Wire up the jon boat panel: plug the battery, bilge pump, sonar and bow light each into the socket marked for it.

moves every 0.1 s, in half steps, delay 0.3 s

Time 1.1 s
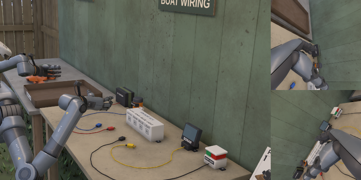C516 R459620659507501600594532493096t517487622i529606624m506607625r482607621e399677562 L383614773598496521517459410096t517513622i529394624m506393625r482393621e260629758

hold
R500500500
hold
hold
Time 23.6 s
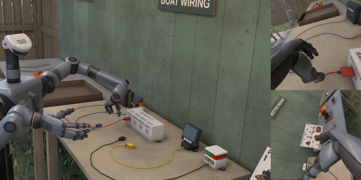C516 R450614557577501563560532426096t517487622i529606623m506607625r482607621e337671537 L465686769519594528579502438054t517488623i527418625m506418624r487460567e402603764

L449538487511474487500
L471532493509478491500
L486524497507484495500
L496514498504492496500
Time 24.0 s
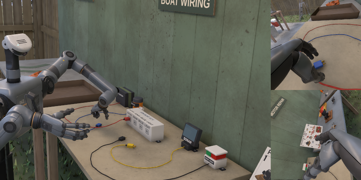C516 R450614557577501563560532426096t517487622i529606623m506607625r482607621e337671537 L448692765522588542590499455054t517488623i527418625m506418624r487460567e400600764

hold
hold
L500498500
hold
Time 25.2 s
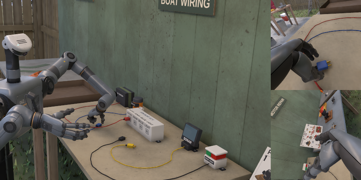C516 R450614557577501563560532426096t517487622i529606623m506607625r482607621e337671537 L444701769515594532594497465043t517483623i526424625m506424624r487460567e399600764

L500512500487500505500t500496500i500504500m500505500
L500506500494500501500i500504500m500505500
Lt500496500i500504500m500505500
Lt500496500i500504500m500504500
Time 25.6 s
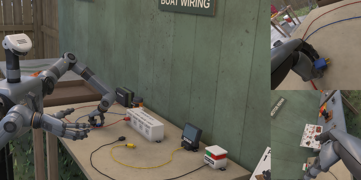C516 R450614557577501563560532426096t517487622i529606623m506607625r482607621e337671537 L444706770510598517593497465033t517479623i526429625m506431624r487460567e399602765

Lt500496500i500504500m500505500
Lt500496500i500504500m500505500
Lt500501500i500505500m500499500
Lt500499500i500501500m500501500
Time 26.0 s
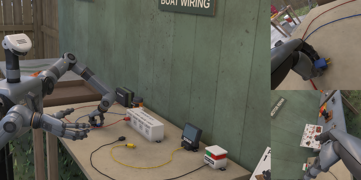C516 R450614557577501563560532426096t517487622i529606623m506607625r482607621e337671537 L444706770510598516593496465024t517475624i525435625m506435625r487460567e399602765

Lt501484496i500506498m500507497r500500498
Lt503469489i499512495m500514494r500500497
Lt505460483i499518493m500518491
Lm500518491r500500497
Lt505463484i498520493m500520491r500500497
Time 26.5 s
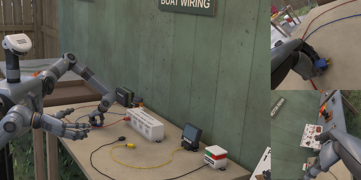C516 R450614557577501563560532426096t517487622i529606623m506607625r482607621e337671537 L444706770510598516593496465020t517473623i525436624m506437624r487460565e399602765

Lm500520490
Lr500500497
hold
hold
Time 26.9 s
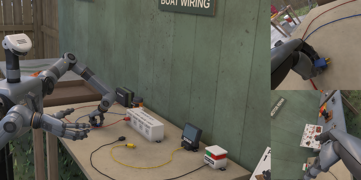C516 R450614557577501563560532426096t517487622i529606623m506607625r482607621e337671537 L444706770510598516593496465019t517472623i525436625m506436625r487460562e399602765

L500490500i498520492r500499497
L504476496
L515460488500506502500
L530450479502514502500
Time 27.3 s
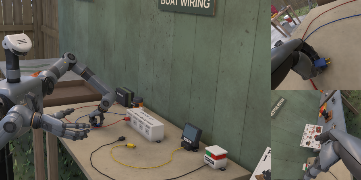C516 R450614557577501563560532426096t517487622i529606623m506607625r482607621e337671537 L444705770510598516593496465019t516472623i525436625m506436625r487460559e399601765

L552448467502520500500r500499499
L567454457502522500500
L577464452502522502500
L584472448502522502500
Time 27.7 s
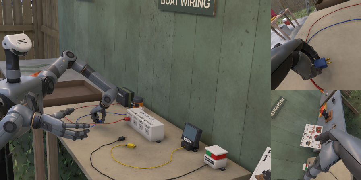C516 R450614557577501563560532426096t517487622i529606623m506607625r482607621e337671537 L450695765511598515590497456019t516472623i525436625m506436625r487459557e399600764

L588482449502522502500t506462483i498521492m500521490r500499500
L588488449502522500500
L586496447502522500500e567558473
L588502449502524500500e570536463
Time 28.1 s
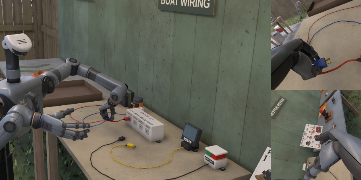C516 R450614558577501563560532426096t517487622i529606623m506607625r482607621e337671537 L470689753511598514580500440019t516472623i525436625m506436625r486458557e408614764

L587510455502524500500e569520457
L583518460502524500500e561512456
L569526473502524500500e550506461
L554530485500522500500
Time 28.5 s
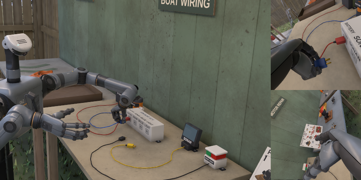C516 R450614557577501563560532426096t517487622i529606623m506607625r482607621e337671537 L487689743512598513570501428019t516471623i525436625m506436625r486457557e423624756

L532524497500518500500
L516516502500514498500
L506510503500508498500
L500504502
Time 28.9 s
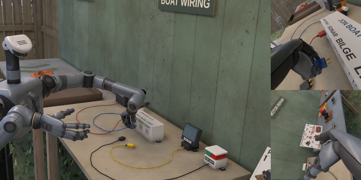C516 R450614557577501563560532426096t517487622i529606623m506607625r482607621e338671537 L499694739513598512558502418019t516471623i525436625m506436625r486457557e431626749

hold
hold
L508500503502494502500
L516500506504488502500
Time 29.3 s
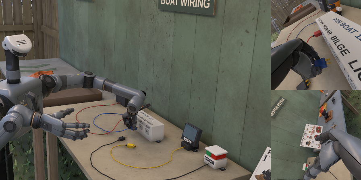C516 R450614557577501563560532426096t517487622i529606623m506607625r482607621e338671537 L500696739515598512555502416019t516471623i525436625m506436625r486457557e431626750

L516500506504486502500
L512500505502486502500
L510500503502490502500
L508500503
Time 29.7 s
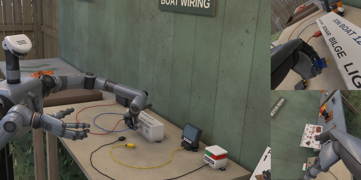C516 R450614557577501563560532426096t517487622i529606623m506607625r482607621e338671537 L502696740512598515560504420019t516471623i525436625m506436625r486457557e434628746

L506500505
L508498505
L508498503
L510500501
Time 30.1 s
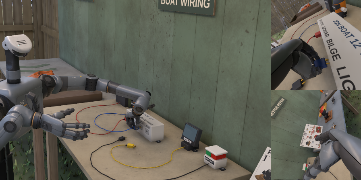C516 R450614557577501563560532426096t517487622i529606623m506607625r482607621e338671537 L504696741510598516564506423019t516471623i525436625m506436625r486457557e436628744

L516500502
L520500502
L524500504
L528500505i498523491m500523488
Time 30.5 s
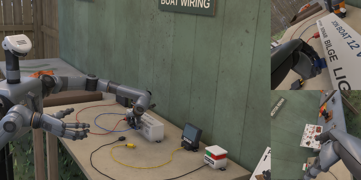C516 R450614557577501563560532426096t517487622i529606623m506607625r482607621e338671537 L506695741510598516564506423019t515471623i525435625m506436626r486457557e437629742

L532502503
R508502501 L536502504
L532502501
hold
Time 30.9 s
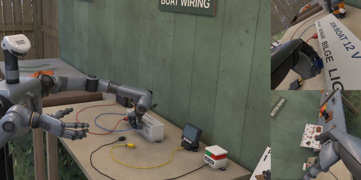C516 R449614557577501563560532427096t517487622i529606623m506607625r482607621e338671537 L508695742509598516565506424018t514470623i525435625m506435626r486457557e439630740

L530502503
hold
R514504501
L526502503
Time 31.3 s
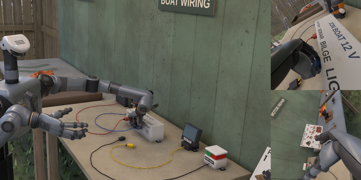C516 R448614557577501563560532427096t517487622i529606623m506607625r482607621e338671537 L508695742508598516565507424018t514468622i525433626m506433626r486457557e440630738

L510500503
L494500503
R512502503 L492500503
hold
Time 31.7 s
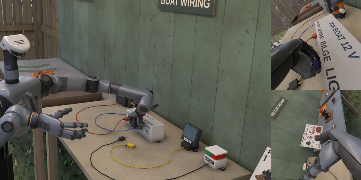C516 R449614557577501563560532426096t517487622i529606623m506607625r482607621e338671537 L508695742509598516565507424018t515468622i525433626m506434626r486457557e440630739

R498500502 L496500502
R498500502 L496500502t506464483i498524491m500523488
hold
hold
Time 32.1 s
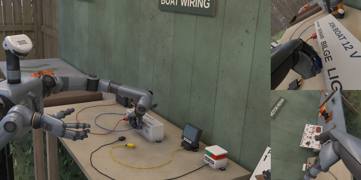C516 R450614557578501563559532426096t517487622i529606623m506607625r482607621e338671537 L507695742511598516564506423018t516469623i525434625m506435626r486457557e438629742

L496500502
Lt504472489i499517494m500517492
L498500504t501490498i500506499m500506498
L500500504t500501500i500499500m500499500
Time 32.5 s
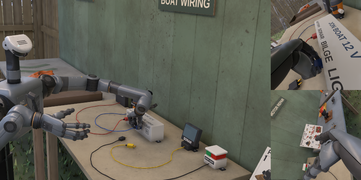C516 R450615557578501563559532426096t517487622i529606623m506607625r482607621e338671537 L507695742511598516563506423018t515470623i525434625m506435626r486457557e438629742

Li500498500m500498500
L500500502t500501499i500498500m500497500
R500500500 L498494500t500501500i500497500m500496500
L494484495500502500500t501504500i500495500m500493500r500501501
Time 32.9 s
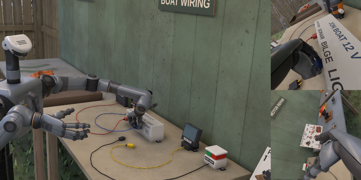C516 R450614557577501563560532426096t517487622i529606623m506607625r482607621e338671537 L507695742511598516564505423022t515473623i525433626m506435626r486457557e438629742

L489470487500510496500t501510500i501491499m500490499r500501505
L483464474499518492500t502514500i501488499m500487499r500503507
L474464457499526488500t501512500i501490499r500502507
L470470445501530486500r500501505
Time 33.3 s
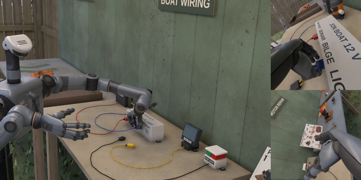C516 R451615558577501563560532426096t517487622i529606623m506607625r482607621e338671537 L506692741512598516561505421032t516477623i526428625m506428626r487458558e436627744

L471480435501530486500r500500503
L475490429501530486500r500500502
L478500425499532486500
L478506425499532488500
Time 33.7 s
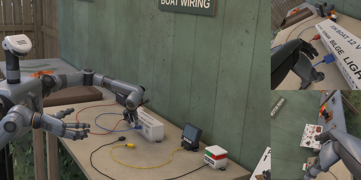C516 R450614558577501563560532427096t517487622i529606623m506607625r482607621e338671537 L500686730525596512544500410054t517488623i527418624m506418625r487460565e430621751

L477514427501532488500
L479520429501532486500
L481526434499532486500
L484530440499530486500
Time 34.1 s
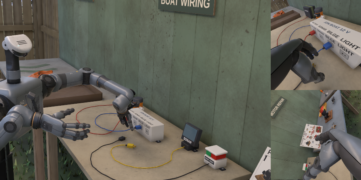C516 R450614557577501563560532426096t517487622i529606623m506607625r482607621e338671537 L495687712538592504518497402054t517489623i527418624m506418625r487460566e429621751

L489530455499530486500
L491528469501530486500
L493524485501526488500
L497518494499518492500
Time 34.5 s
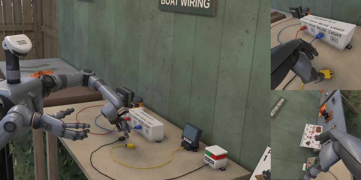C516 R450615557577501563560532426096t517487622i529606623m506607625r482607621e338671537 L493693701547588495497496400054t517489623i527418624m506418625r487460566e430624751

L498508498500510496500
hold
L500500500500500500500
hold
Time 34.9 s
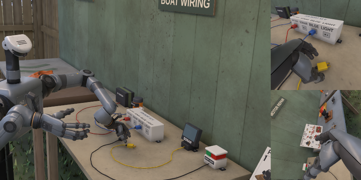C516 R450614557577501563560532426096t517487622i529606623m506607625r482607621e338671537 L492696698551585488482497402054t517489623i527418624m506418625r487460566e428624752

L502500502500500502500t500496500i500503500m500503499
L508506505501500512500t500494500i500505500m500505499
L515514508504500523500m500505500
L519524508503500528500t500496500i500505500m500504500
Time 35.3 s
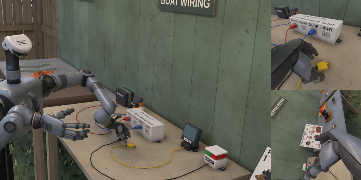C516 R450615557577501563560532426096t517487622i529606623m506607625r482607621e338671537 L492697698551585488482497402053t517488623i527418624m506418625r487460566e428624753

L517532508503500530500t500496500i500504500m500504500
L512530505505500529500i500505500m500505500
L506524501505500527500t500497500i500504500
R498498500 L504516500502500520500t500497500i500504500m500504500
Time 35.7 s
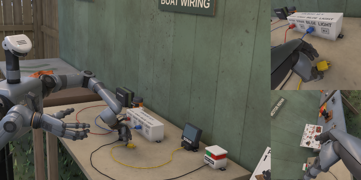C516 R450615557577501563560532426096t517487622i529606623m506607625r482607621e338671537 L495702700533594491483496402042t517482623i526424624m506424624r487460566e431626750

L502510500501500514500t500497500i500504500m500505500
L500506500t500497500i500504500
Lt500497500i500504500m500504500
Lt500496500i500504500m500504500
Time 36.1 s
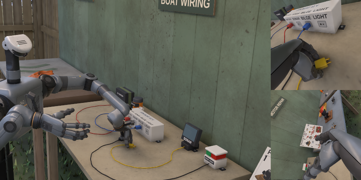C516 R450614557577501563560532426096t517487622i529606623m506607625r482607621e338671537 L495706700517598493484496401032t517479623i526430624m506430624r487460566e434629746

L500502500500500500500i500504500m500504500
Lt500496500i500504500m500504500
Lt500499500i500504500m500504500
Lt500501500i500499500m500504500
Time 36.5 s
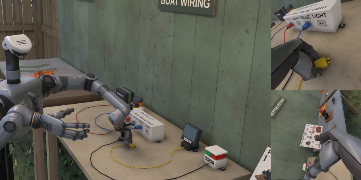C516 R450614557577501563560532426096t517487622i529606623m506607625r482607621e338671537 L495706700517598493484496401024t517475623i525434625m506435624r487460566e434629746

Lt501494499i500503499m500502500
Lt502477494i499510497m500507497r500500498
Lt504464486i499517494m500513493r500500497
Lt504462484i498520493m500516492
Lt505463484i498521492m500518491r500500497
Lm500519491r500500497
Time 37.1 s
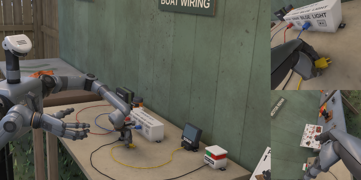C516 R450614557577501563560532426096t517487622i529606623m506607625r482607621e338671537 L495706700517598493484496401020t517473623i525436624m506437624r487460566e434629746

hold
Lr500500497
hold
L500500502
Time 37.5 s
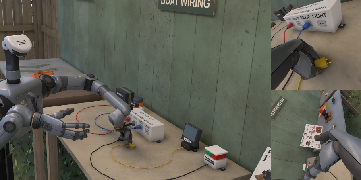C516 R450614557577501563560532426096t517487622i529606623m506607625r482607621e338671537 L495706700517598493484496401019t515471623i525436624m506436624r487460561e434629746

L500488504t507465484r500499498
L499474508500498500500
L496458520502492500500
L492448535502482500500t508465485m500520490r500499499
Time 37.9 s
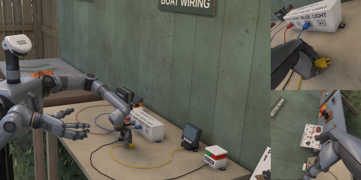C516 R450614557577501563560532426096t517487622i529606623m506607625r482607621e338671537 L495705701517598493484496401019t515471623i525436625m506436625r487460559e434628747

L486444561502474500500
L481450585502470500500
L482462599502468500500r500499499
L481474605502468500500
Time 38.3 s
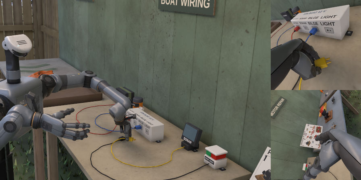C516 R450614557577501563560532426096t517487622i529606623m506607625r482607621e338671537 L494695708518598496496497400019t516471623i525435625m506436625r487458557e430623750

L483484607502468500500
L485494605504468502500
L489504603504468502500
L494514598504468500500
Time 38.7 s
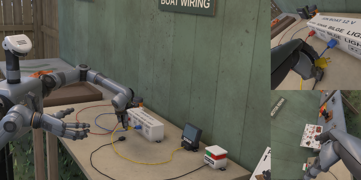C516 R450614557577501563560532426096t517487622i529606623m506607625r482607621e338671537 L490689731518598502520498402019t516471623i525435625m506436625r486457557e421616758

L502524581502468500500
L508530557502470500500
L511526533502476500500
L509520515502482500500
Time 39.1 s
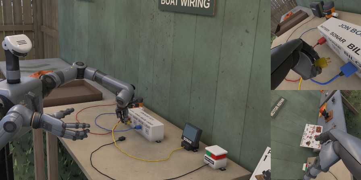C516 R450614557577501563560532426096t517487622i529606623m506607625r482607621e338671537 L489691752516598508543501410019t516471623i525435625m506436625r486457557e417615760

L504510504502490500500
hold
hold
hold
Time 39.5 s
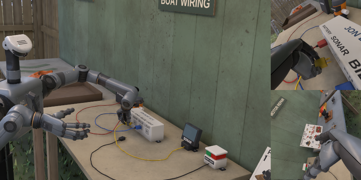C516 R450614557577501563560532426096t517487622i529606623m506607625r482607621e338671537 L491696756514598511555502416019t516471623i525435625m506436625r486457557e420619758

L508500503500496500500t508465485i498522492
L514500503502494500500
L516502504502492500500
L512500505502492500500
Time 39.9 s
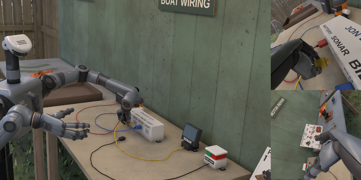C516 R450614557577501563560532426096t517487622i529606623m506607625r482607621e338671537 L491696757514598512556502417019t516471623i525435625m506436625r486457557e421619758

L510500505
L508498505
L508498505
L508500503
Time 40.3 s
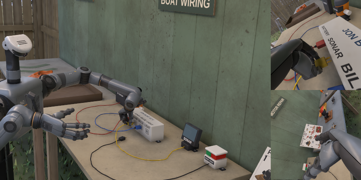C516 R450614557577501563560532426096t517487622i529606623m506607625r482607621e338671537 L494696758513598514560503420019t518471623i525435625m506436625r486457557e424621756

L512500503
L514502505
L516502506
L519500506
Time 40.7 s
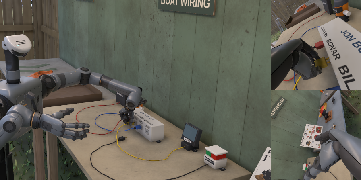C516 R450614557577501563560532426096t517487622i529606623m506607625r482607621e338671537 L495695758513598514560503420019t517471623i525435625m506436625r486457557e425622755

L521500506
L527500507
L533502507i498522491m500520489
L537502510t506464484i498521492m500519491
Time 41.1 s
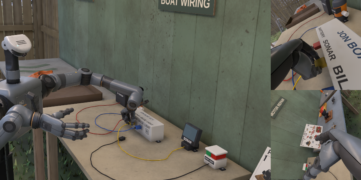C516 R449614557577501563560532427096t517487622i529606623m506607625r482607621e338671537 L497696759512598514560504420019t516471623i525435625m506436625r486457557e426623754

L534504505
R510502501
hold
L530502503
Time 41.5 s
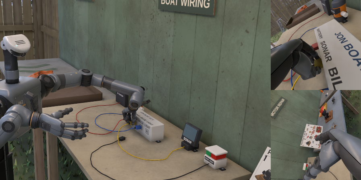C516 R449614557577501563560532427096t517487622i529606623m506607625r482607621e338671537 L498696759511598514561504421018t514469622i525434625m506434625r486457557e428624752

R514504503 L526502503
L510502503
L494502501
L494500501
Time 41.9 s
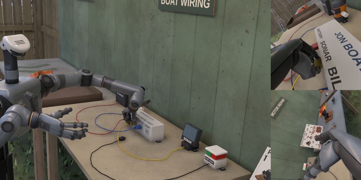C516 R448614557577501563560532427096t517487622i529606623m506607625r482607621e338671537 L499696759511598515561505421018t514468622i525433625m506434625r486457557e429624752

R504500502 L496500502
R500500502 L496500502
R500500502
R502500502 L498500502t504474489i499517494m500515493
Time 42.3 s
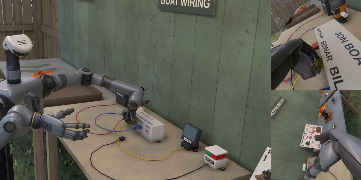C516 R450614557578501563559532426096t517487622i529606623m506607625r482607621e337671537 L498696759513598514560504420018t515469623i525434625m506434625r486457557e426622754

L498500504t501491497i500506498m500505498
L500500504t500501500i500499500m500499500
Li500498500m500498500
L500498502t500501500i500497500m500496500
